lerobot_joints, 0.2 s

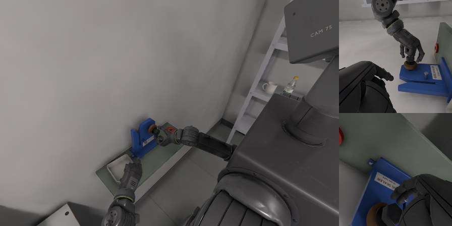R joints -1 12 -32 120 -12 -62 -134, 498 -84 137, 100 -1 0, 0 29 -96, 49, tips 13 8 104, 20 69 105, 6 70 106, -8 34 50, -18 34 45. L joints -10 56 -28 121 -18 9 12, 427 144 145, 82 -29 -50, 0 87 -50, 60, tips 13 11 103, 13 -89 104, 5 -36 63, -9 -34 55, -18 -32 50. Torso joints 792. Base. Camera 115 325 715, 48 -62 -62, -75 -66 7
{"right_j1.pos": -0.5, "right_j2.pos": 12.3, "right_j3.pos": -31.5, "right_j4.pos": 120.1, "right_j5.pos": -11.8, "right_j6.pos": -62.4, "right_j7.pos": -133.5, "right_grip.pos": 61, "right_thumb_x.pos": 12.6, "right_thumb_y.pos": 7.5, "right_thumb_z.pos": 104.0, "right_index_x.pos": 20.5, "right_index_y.pos": 68.9, "right_index_z.pos": 105.5, "right_middle_x.pos": 5.6, "right_middle_y.pos": 69.9, "right_middle_z.pos": 105.8, "right_ring_x.pos": -8.0, "right_ring_y.pos": 34.0, "right_ring_z.pos": 50.2, "right_little_x.pos": -18.5, "right_little_y.pos": 34.0, "right_little_z.pos": 44.9, "left_j1.pos": -9.6, "left_j2.pos": 55.9, "left_j3.pos": -28.3, "left_j4.pos": 121.0, "left_j5.pos": -18.1, "left_j6.pos": 8.7, "left_j7.pos": 12.2, "left_grip.pos": 75, "left_thumb_x.pos": 12.7, "left_thumb_y.pos": 10.6, "left_thumb_z.pos": 103.2, "left_index_x.pos": 13.1, "left_index_y.pos": -88.9, "left_index_z.pos": 103.9, "left_middle_x.pos": 5.3, "left_middle_y.pos": -36.1, "left_middle_z.pos": 63.0, "left_ring_x.pos": -8.6, "left_ring_y.pos": -33.9, "left_ring_z.pos": 55.5, "left_little_x.pos": -18.1, "left_little_y.pos": -32.3, "left_little_z.pos": 50.1, "t1.pos": 791.7, "forward.pos": 0.0, "left.pos": 0.0, "turn_left.pos": 0.0}

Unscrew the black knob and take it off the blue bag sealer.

{"right_j1.pos": -5.8, "right_j2.pos": 16.7, "right_j3.pos": -23.7, "right_j4.pos": 119.3, "right_j5.pos": 13.6, "right_j6.pos": -39.0, "right_j7.pos": -123.9, "right_grip.pos": 63, "right_thumb_x.pos": 12.8, "right_thumb_y.pos": 7.0, "right_thumb_z.pos": 104.3, "right_index_x.pos": 20.5, "right_index_y.pos": 70.1, "right_index_z.pos": 105.5, "right_middle_x.pos": 5.5, "right_middle_y.pos": 71.1, "right_middle_z.pos": 105.7, "right_ring_x.pos": -8.0, "right_ring_y.pos": 34.3, "right_ring_z.pos": 52.8, "right_little_x.pos": -17.5, "right_little_y.pos": 32.4, "right_little_z.pos": 48.1, "left_j1.pos": -9.7, "left_j2.pos": 55.9, "left_j3.pos": -28.2, "left_j4.pos": 121.0, "left_j5.pos": -18.1, "left_j6.pos": 8.7, "left_j7.pos": 12.2, "left_grip.pos": 75, "left_thumb_x.pos": 12.6, "left_thumb_y.pos": 10.3, "left_thumb_z.pos": 103.3, "left_index_x.pos": 13.6, "left_index_y.pos": -89.0, "left_index_z.pos": 104.3, "left_middle_x.pos": 5.1, "left_middle_y.pos": -35.8, "left_middle_z.pos": 63.3, "left_ring_x.pos": -8.6, "left_ring_y.pos": -34.0, "left_ring_z.pos": 55.7, "left_little_x.pos": -17.5, "left_little_y.pos": -32.2, "left_little_z.pos": 50.5, "t1.pos": 791.5, "forward.pos": 0.1, "left.pos": 0.0, "turn_left.pos": 0.0}
